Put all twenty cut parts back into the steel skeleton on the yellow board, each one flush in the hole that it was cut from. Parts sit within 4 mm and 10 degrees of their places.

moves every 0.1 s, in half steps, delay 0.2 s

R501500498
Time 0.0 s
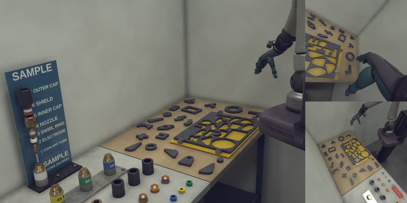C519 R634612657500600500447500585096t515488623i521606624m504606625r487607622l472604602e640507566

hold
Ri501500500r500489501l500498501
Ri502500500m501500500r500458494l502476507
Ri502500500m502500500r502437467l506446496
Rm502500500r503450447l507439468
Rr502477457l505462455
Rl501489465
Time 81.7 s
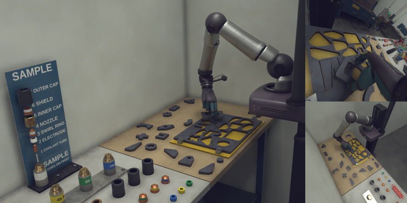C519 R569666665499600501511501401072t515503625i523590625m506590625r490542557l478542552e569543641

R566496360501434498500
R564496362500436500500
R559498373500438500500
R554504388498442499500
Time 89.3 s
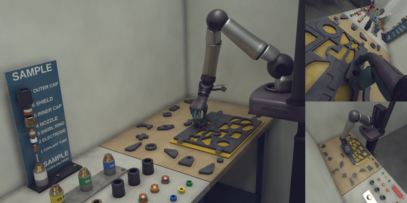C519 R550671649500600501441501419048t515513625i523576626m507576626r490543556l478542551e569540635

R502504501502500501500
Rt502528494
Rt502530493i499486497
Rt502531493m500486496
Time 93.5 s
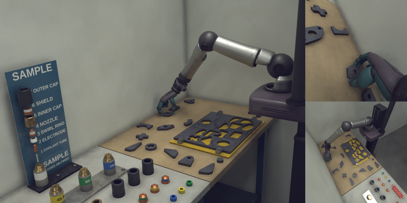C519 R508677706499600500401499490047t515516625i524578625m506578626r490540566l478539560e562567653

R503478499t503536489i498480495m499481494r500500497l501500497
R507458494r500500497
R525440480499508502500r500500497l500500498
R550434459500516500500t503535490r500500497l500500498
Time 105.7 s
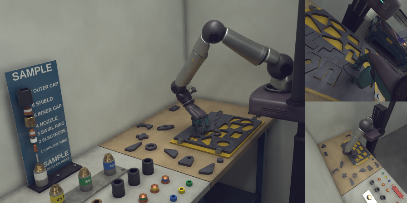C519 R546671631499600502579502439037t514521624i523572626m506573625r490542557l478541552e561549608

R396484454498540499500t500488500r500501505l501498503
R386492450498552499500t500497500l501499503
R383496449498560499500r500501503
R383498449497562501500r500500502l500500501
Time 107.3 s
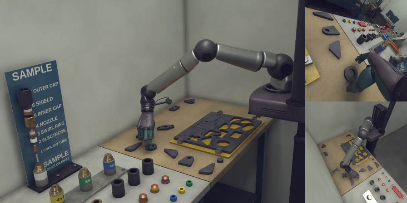C519 R485672604500600499485499401086t515496624i524598626m507597625r490540566l479539559e552569608

hold
R504518501500502500500t500506500i500495500m500494500
R504534501500504500500t500512500i500489500m500488500
R504532501t500511500i500489500m500488500
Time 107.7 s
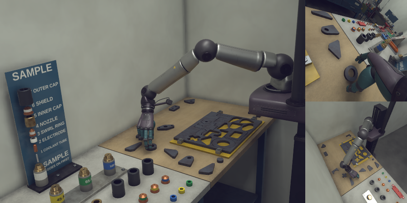C519 R485673604500600499484499401086t515497624i524598626m507597625r490540566l479539559e552569608

R502514501t500511500i500490500m500488500
R502498501501502503500t500511500i500489500m500488500
Rt500510500i500489500m500490500
Rt500498500i500501500m500499500
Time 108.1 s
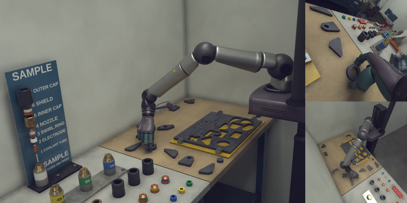C519 R485677604500600499483499402058t515510625i524584626m506582626r490540566l479539559e552572608

R504498501500500500500t501512498i499498499m500495498r500500499l500501499
Rt502526495i499491498m499489496r500500497l501501498
R503494499t503535491i499484497m499484494l501501497
R503478499t502532492r500500497
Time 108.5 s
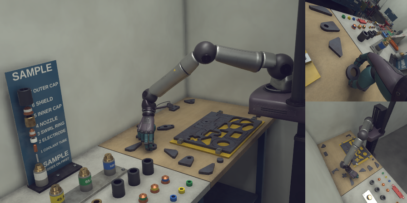C519 R485677604499600499482499402051t515514624i523580625m506579625r490540565l478539558e552571608

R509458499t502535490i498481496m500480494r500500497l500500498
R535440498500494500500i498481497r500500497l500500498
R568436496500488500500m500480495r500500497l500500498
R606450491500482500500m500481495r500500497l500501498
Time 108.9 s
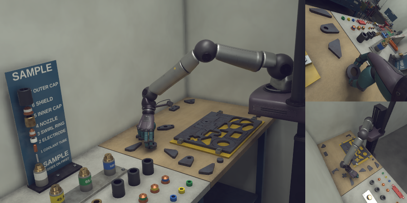C519 R486673604499600499482499402048t516515624i524579625m506578625r490540561l479540555e552569608

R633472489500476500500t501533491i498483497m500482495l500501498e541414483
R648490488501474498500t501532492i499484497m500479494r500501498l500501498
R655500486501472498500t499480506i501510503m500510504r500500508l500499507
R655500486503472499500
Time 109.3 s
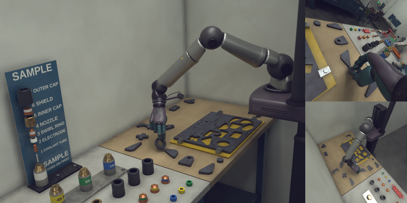C519 R503666603499600499493499400003t516544617i522562623m506561621r491540558l479541553e558555605

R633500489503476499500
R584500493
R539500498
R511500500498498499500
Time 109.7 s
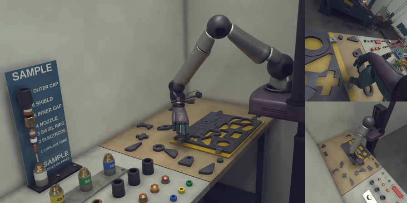C519 R527666600499600500508500400037t515521625i523573626m506573625r491540566l478539560e565544602

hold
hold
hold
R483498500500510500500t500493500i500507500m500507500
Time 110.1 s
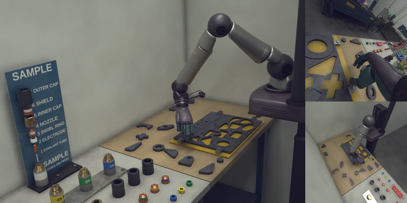C519 R529666600499600500509500400039t515520625i523574626m506573625r491540566l478539560e566542602

R461498500500522500500t500481500i500519500m500519500
R431498501500538500500t500477500i500522500m500523500
R409500504500550500500
R394498502498556499500i500507499
R388500502497560501500
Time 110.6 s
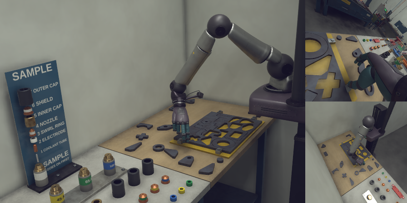C519 R524666600500600500499500400072t515504625i523591626m506590626r491540566l478539560e565543602

R390508503499558502500
R397518501499556502500
R425530501499546502500
R457534501499534502500
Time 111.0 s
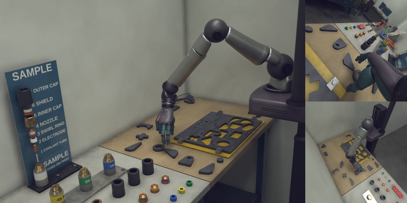C519 R505667601500600499466499406087t515496625i523597625m506598626r491540566l478539560e562548603

R485526501499520502500
R496514500
hold
R502500501
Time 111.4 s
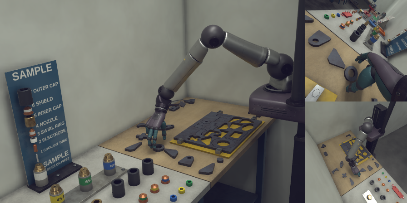C519 R495671601500600499447499415087t515496625i523598625m506598626r491540566l478539560e559554602

hold
hold
R504518501502498501500t500511500i500488500m500489500
R502534501
R502532501t500510500i500489500m500489500
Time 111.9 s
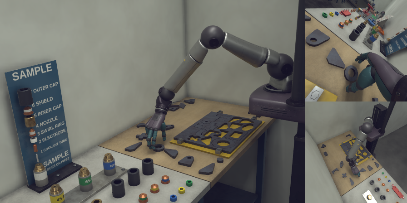C519 R494673601499600499445498417087t515496625i523598625m506598626r491540566l478539560e559554602

R502514501t500509500i500489500m500488500
R504500500t500509500i500488500m500488500
R504496500t500509500i500494500m500493500
Rt500497500i500502500m500494500
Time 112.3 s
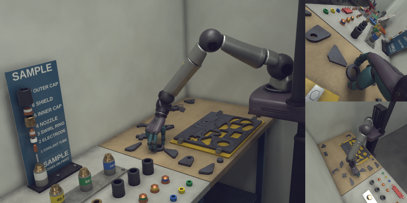C519 R494677601499600500445499416060t515508625i523583626m506584626r491540566l478539560e557557603

Rt501510499i500494499m500494498r500500499l501500499
Rt502525496i499487498m500488497r500500497l501500497
R502494501t502537491i499482496m500485494
R504478500m500485495r500500497l500500497
R509458499500498500500t502537490i498480496m500481494r500500497l500500498
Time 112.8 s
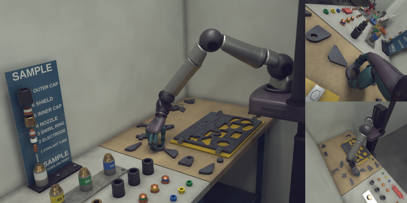C519 R494677601499600500445499416050t516512625i524577625m506576626r491540565l479539559e557557603

R535440498500492500500l500500498
R567434498500484500500t503535491i497481496r499500497l500501498
R608452496501476498500t503532492i498482496m499483495r499500497l500501498
R639472495501470498500t503529494i498484497m499485496l500501498
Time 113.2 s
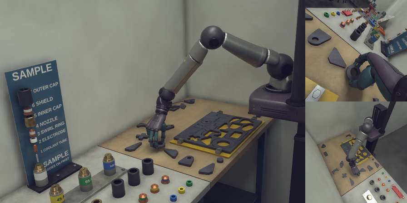C519 R496672601499600500447499415048t515513625i525577625m507576625r491540561l479540556e559553602

R657492493501466498500t503527495i498486498r500501497l500501498
R664496492501464498500t503525496m500487497l500501498
R664498492501464498500t502524496i498487498m500488497l500501498
R664498492501464498500t501523496r500501499
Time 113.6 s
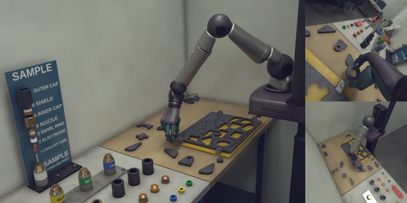C519 R516666600499600500460500408049t515513625i524577625m506576625r490540558l478541553e567542602

R664498492501464498500i499488498m500489497
R664500492501462498500t501526496i499487498m500488497r500502499
R650500493500464500500t501527494i499486497m500487496
R631502494500466500500t501528494
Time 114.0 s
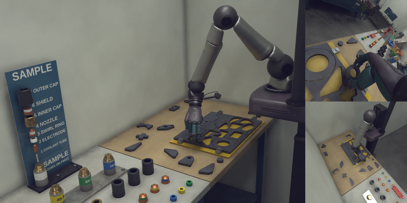C519 R543666598500600501480500402049t516512625i524576626m506576626r490541556l478542551e573534603

R596508496501472498500e504498491
R561514498501480498500t502529494i498485497m500486496
R530514499501488498500
hold
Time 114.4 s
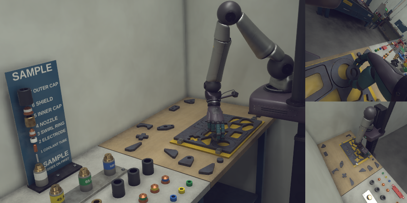C519 R566666597499600501500501400049t515512624i525576625m506576625r490543556l478542551e576531604

hold
hold
hold
R500508500
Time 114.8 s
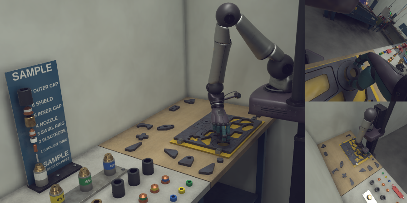C519 R570668597500600501505501400049t515512624i524576625m506576626r490543556l478542551e574532602

R501518498503500499500t502528495i498486497
R501522498
R501518498
R502512501
R502504501
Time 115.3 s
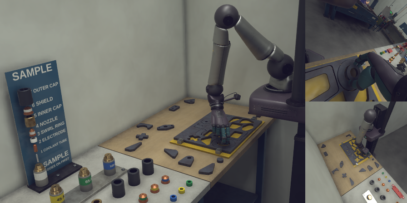C519 R569671597501600502505502400049t515512624i524576625m506575626r490543556l478542551e572534602

hold
hold
Rt501514498i499493499m500493498
Rt500501500i500500501m500499500
Rt500498500i500502500m500502500
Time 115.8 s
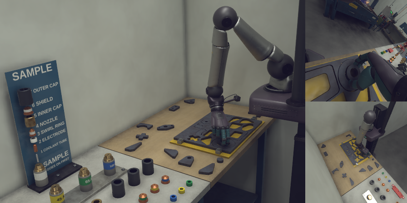C519 R569672597501600502505502400049t515512625i524576625m506575625r490543556l478542551e571536602

R502496501t500497500i500504500m500504500
R500482494t500492500i500512500m500513500r500499502l500499501
R498466484500498500500t500493500i500513500m500515500r500497503l501498505
R490462453497488501500t500496500i500508500m500510500r500498506l500499503
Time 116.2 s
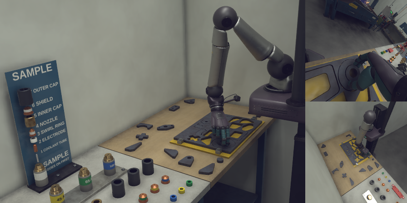C519 R569672597501600502505502400053t515509624i524578626m506577625r490543556l478542551e571536602

R482470425497476501500m500503500r500499504l501498504
R473482402497460501500t500501500l501498503
R470492392496450500500m500499500r500500502
R471498391496444500500r500500502l500500502
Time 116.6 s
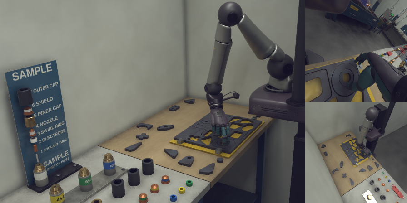C519 R567667590500600501511501401072t515503624i524589626m506590625r490540561l478540555e576531599

R472502395496444499500r500500502
R478508417496454499500r500500502l500500501
R487514446496466499500r500500502l500500502
R495512474r500500502
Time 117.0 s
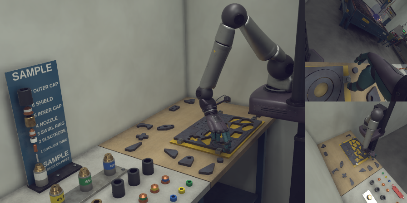C519 R562666572500600499541499409071t515504624i524589626m506590625r490540563l479539558e578533588

R500506489497492501500
hold
hold
hold
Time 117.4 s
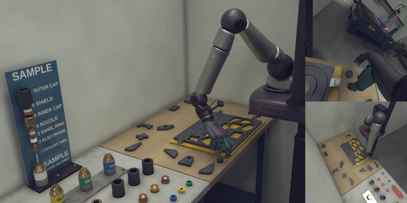C519 R560668565502600498554498416071t515504624i524589626m506590625r490540566l478539560e576537584

R499520502t500506500i500495500m500494500
R499540502502500501500t500512500i500489500m500488500
R499552502i500489500m500488500
R502546501t500511500i500489500m500488500
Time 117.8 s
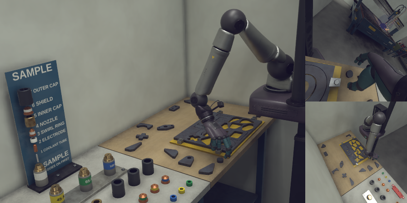C519 R560670565501600498554498416065t515507625i524587626m506586625r490540566l478539560e576538584

R502528501t500510500i500487500m500488500
R502510501t500509500i500487500m500488500
Rt500510500i499486500m500488500
Rt500510500i499493500m500494500
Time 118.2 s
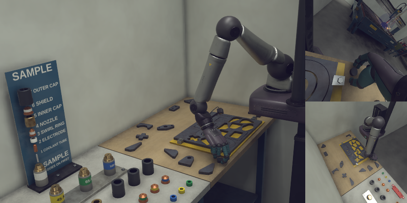C519 R559677565501600499554498416035t515521625i524571626m506570626r490540566l478539560e571544583

Rt500510500i500494500m500494500
Rt501511496i499493497m500495497r500500499l501501499
Rt502523491i498486494m500488494r500500497l501500497
R504496501t503528488i497484493m499486492l501500497
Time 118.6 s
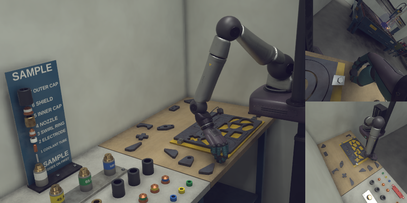C519 R559677565501600499554498416022t515526626i524563627m506563626r490540566l478539560e571544583

R504480501t503530488r500500497l501500497
R505460504t504532487i497484494m499486493r500500497l501500497
R509442521500506500500t504533487i497483494
R515438544502512501500r500500497l500500498
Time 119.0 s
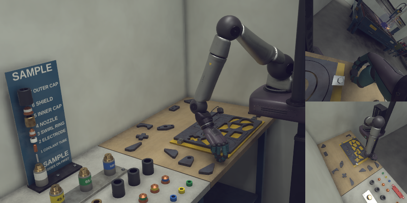C519 R559676565501600499554498416019t515527624i524561625m505561624r490540562l479539556e572543583

R522454571502520501500t504532487r500500497l500500498
R529474586502526501500l500500498
R532492596502530501500t504531488m500486494r499501498l500501498
R533498598504532501500e496486544
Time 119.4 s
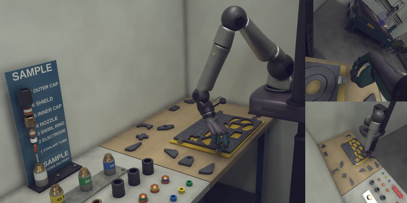C519 R561667571500600499549499413019t515527624i524562626m506561624r491540559l479539554e577535587

R531502598504530501500e492492544
R531506593504528501500t504529489i497484494m499487494r500501499l500501499e488500543
R523516573502524501500
R518524548503518499500t504528489r500501499l500501499
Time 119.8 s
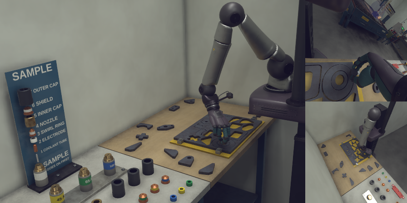C519 R567666589499600501531501405019t515527624i524562626m507562625r490541557l479540552e577532595

R510520523i497485494r500501499
Rr500502499
hold
hold
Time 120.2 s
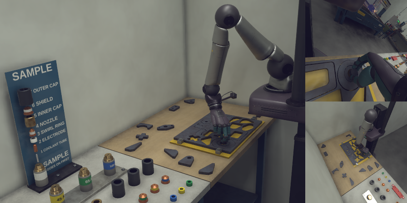C519 R569670597500600502521502402020t515527624i524562626m507562625r490542556l478541551e573534601

R502506501501500503500
R503512499t503529489i498483494
R504516500499502502500
R503512499
R502506501
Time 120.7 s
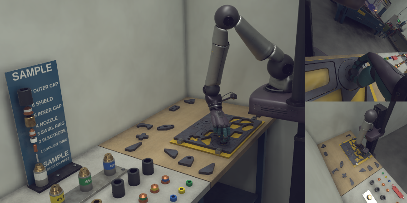C519 R569671597499600502521502402020t515527624i524562625m507562625r490543556l478541551e572535601

R502502501
hold
Rt504528490i496485495
hold
hold
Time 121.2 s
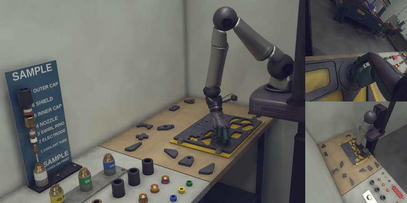C519 R569672597499600502520502402019t515527624i525561625m507562625r490543556l478541551e571536602

Rt502515496i499492497m499493497
Rt500501500i501500500m500500501
R502500501t500498500i501502500m500502500
R502498501t500497500i500505500m500504500
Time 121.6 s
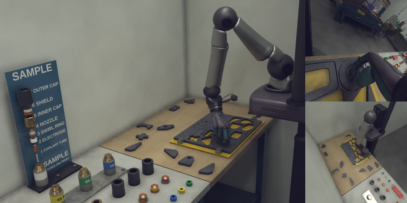C519 R570672597499600501520502402020t515527624i524561626m506562625r490543556l478541551e571536602

R502484507t500492500i501513500m500512500r500499502l500499501
R498468516502502501500t500479499i499526499m500522500r500496503l501497503
R486462548500512500500t500475499i499530499m500524500r500499505l501498505
R472468584499528502500t500483500i498520500m500520500r500499503
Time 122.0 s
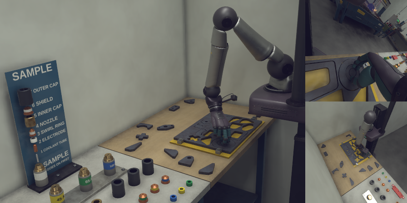C519 R569672597499600502520502402030t515522624i525567625m506567625r490543556l478541551e572536602

R462482612500546500500i499508500r500501505
R456492627500558500500l500500502
R457498629500564500500i500499500
R455500630499566502500r500500502l500500502
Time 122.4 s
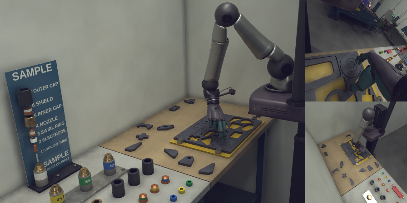C519 R565666609499600502507502400080t515499624i524595625m507593626r490541561l479539556e573532608

R457500629500566500500
R456498631500568500500l500500502
R456498631500568500500r500499501
R456498631499568502500
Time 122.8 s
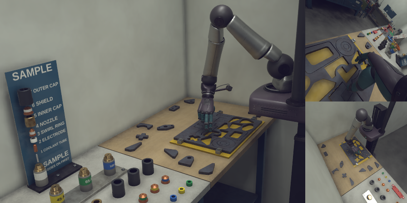C519 R557666631500600501469501405081t515499624i524595625m507594626r490541565l479539558e571535621

R457500629499568502500
R457500629501568503500
R457500629501568503500e494526545
R455498628501566503500
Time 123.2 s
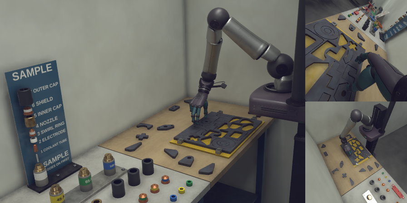C519 R550666653501600501434501424081t515499624i524595625m507594626r490540566l478539559e570539632

R457498629500566500500
R455498630500566500500
R457498629500568500500
R455498630501568503500
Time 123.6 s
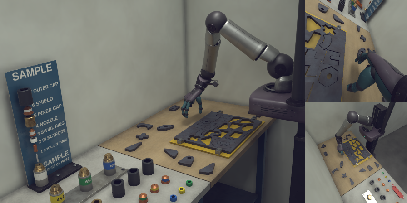C519 R542666675500600500410501456081t515499624i524595625m507594626r490540566l478539559e569543640

R455498628501568503500
R455500628501568503500
R457500629502568501500
R456500627502568501500
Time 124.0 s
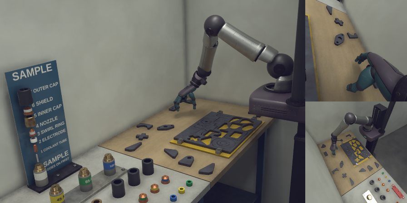C519 R534666697500600500400500494081t515499624i524594625m507594626r490540566l478539559e568548646

R458506621504566501500
R462518605504562501500
R473530575504550501500
R484536543502538501500
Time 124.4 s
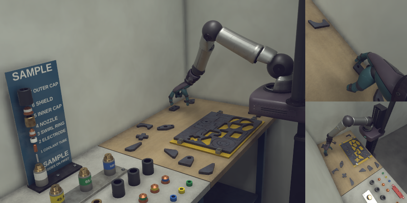C519 R528667716500600499404500529081t515499624i524594625m507594626r490540566l478539559e566555650

R494526517502522501500
R499514504
hold
hold
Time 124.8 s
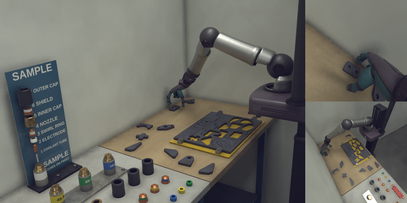C519 R523672729500600500417499556081t515499624i524594625m507594626r490540566l478539559e563562652

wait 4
R501498498
hold
hold
R503508499
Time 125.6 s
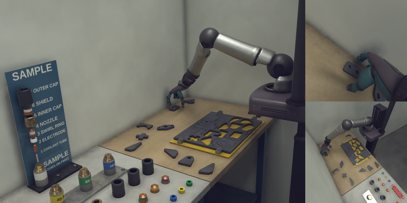C519 R523673729500600501418499557081t515499624i524594625m507594626r490540566l478539559e563563652

R505518498499500502500
R505524498
R504520500
R503512499
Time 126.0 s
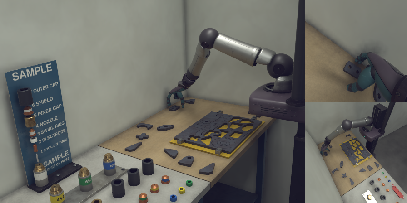C519 R523674729499600501418499557081t515499624i524594625m507594626r490540566l478539559e563563652

hold
hold
hold
Rt500506500i500493500m500495500
